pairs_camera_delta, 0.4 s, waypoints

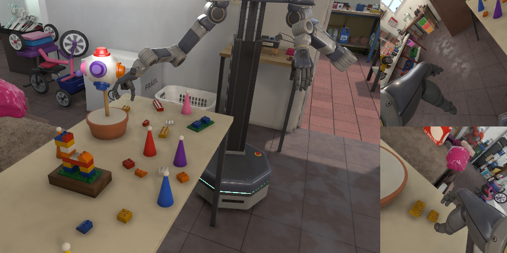R -312 -141 1438, -6 87 49, -97 -17 19, 56, tips 15 11 125, 24 82 125, 6 82 125, -10 40 66, -21 39 60. L 456 -191 1304, -5 87 49, 5 -49 87, 96, tips 15 12 123, 21 -106 124, 4 -106 125, -13 -107 122, -28 -104 102. Base. Camera 1422, 5 -87 -49

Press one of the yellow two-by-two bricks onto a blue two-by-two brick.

R: position x=-1 y=+12 z=+8 rotation rx=-0.3 ry=+0.1 rz=+0.0 thumb thumb_x=+0 thumb_y=+0 thumb_z=+0 index index_x=+0 index_y=+0 index_z=+0 middle middle_x=+0 middle_y=+0 middle_z=+0 ring ring_x=+0 ring_y=+0 ring_z=+0 little little_x=+0 little_y=+0 little_z=+0 | L: position x=+0 y=+0 z=+0 | base forward=+0 left=+0 turn_left=+0.0
